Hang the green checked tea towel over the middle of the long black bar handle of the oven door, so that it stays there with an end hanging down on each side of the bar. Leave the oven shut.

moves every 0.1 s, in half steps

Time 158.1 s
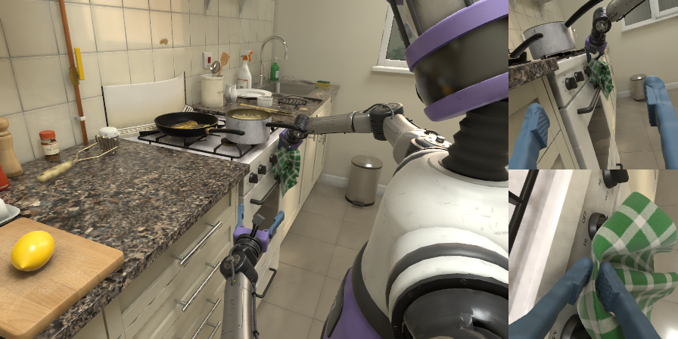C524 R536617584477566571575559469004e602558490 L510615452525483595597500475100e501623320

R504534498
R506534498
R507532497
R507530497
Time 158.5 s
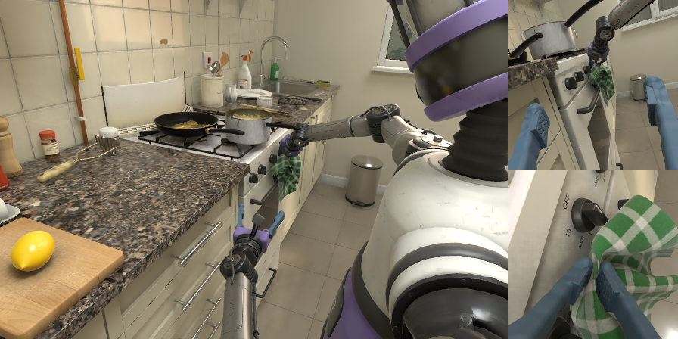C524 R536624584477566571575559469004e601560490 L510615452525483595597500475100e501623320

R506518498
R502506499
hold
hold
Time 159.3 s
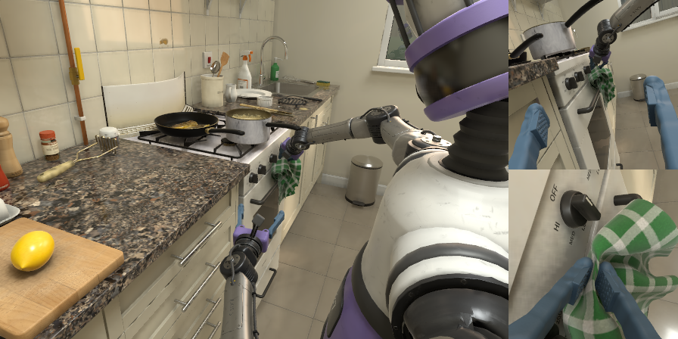C524 R537627583477566571575559469004e601560490 L510615452525483595597500475100e501623320

hold
hold
hold
hold
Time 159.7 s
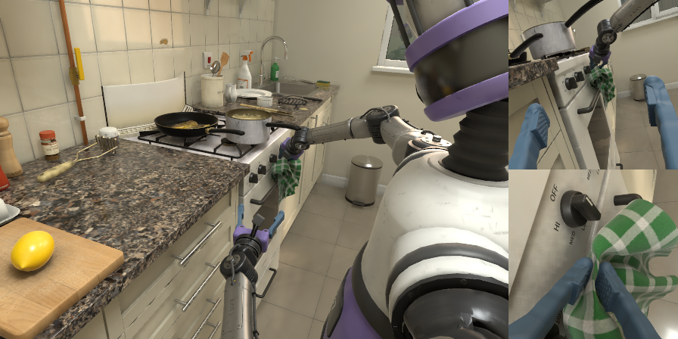C524 R537627583477566571575559469004e601560490 L510615452525483595597500475100e501623320

hold
hold
R498496501496502506500
R498490501490506513500
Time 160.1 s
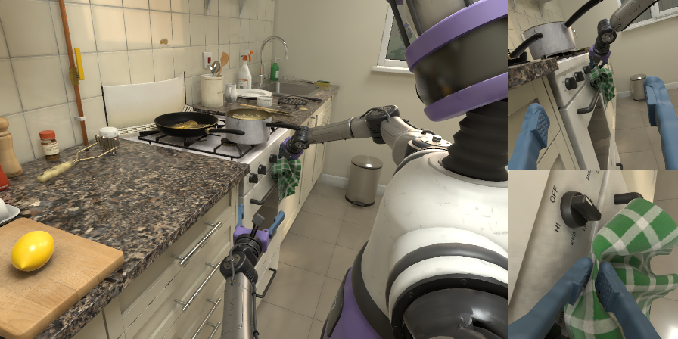C524 R537627583477567571574560468004e601560490 L510615452525483595597500475100e501623320

R498486501486508519500
R497484503484510524500
R497482503482512525500
R496482502480512526500
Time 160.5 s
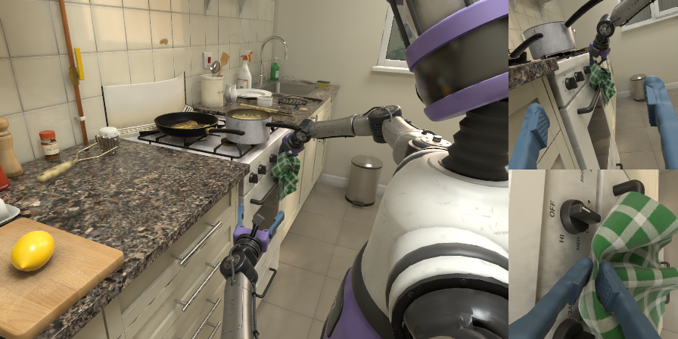C524 R537624584471571564560566455004e602560490 L510615452525483595597500475100e501623320

R499482503482510525500
R499482503484510524500
R499486503486508519500
R498490501488506514500
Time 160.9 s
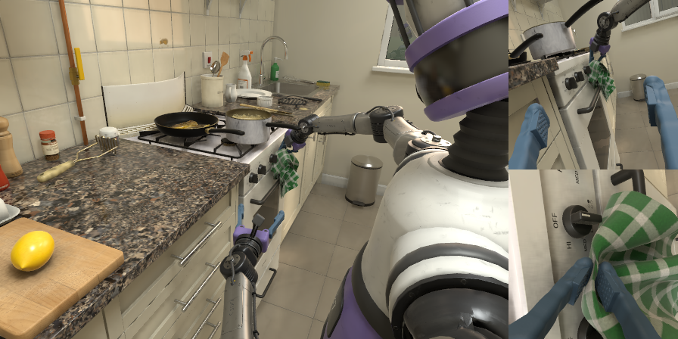C524 R536620584462573557544568442004e603560490 L510615452525483595597500475100e501623320

R497494499495504509500
hold
hold
hold
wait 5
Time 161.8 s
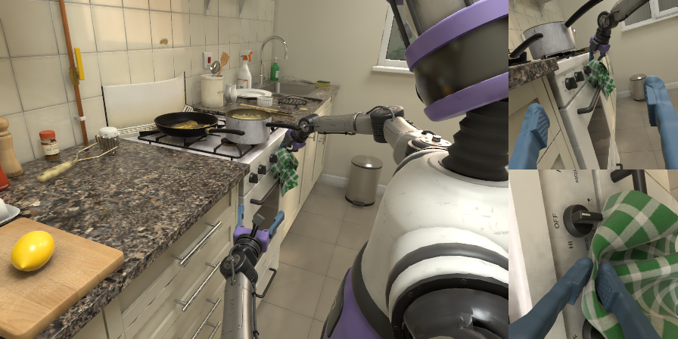C524 R536619584461573557542569441004e603560490 L510615452525483595597500475100e501623320

R504504509
R505510517
R505516517
R505518513
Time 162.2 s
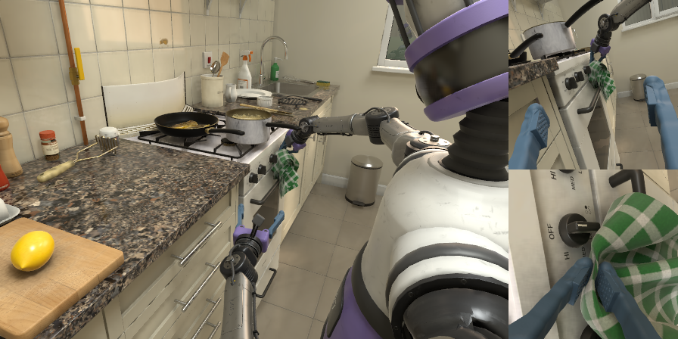C524 R537621587461573557542569440004e600561490 L510615452525483595597500475100e501623320

R506520508
R504522505
R502524504
R503522503
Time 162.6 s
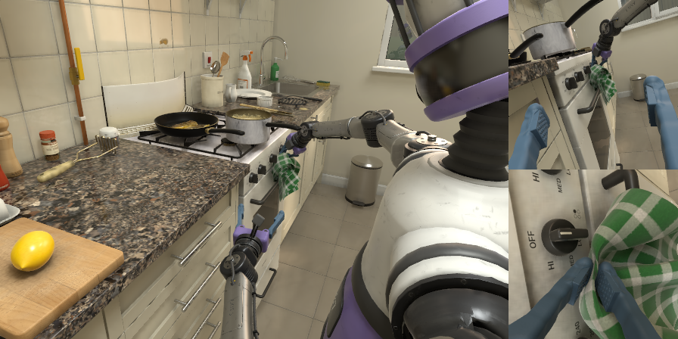C524 R538626588461573557542569441004e598563490 L510615452525483595597500475100e501623320

hold
R500504500
hold
hold
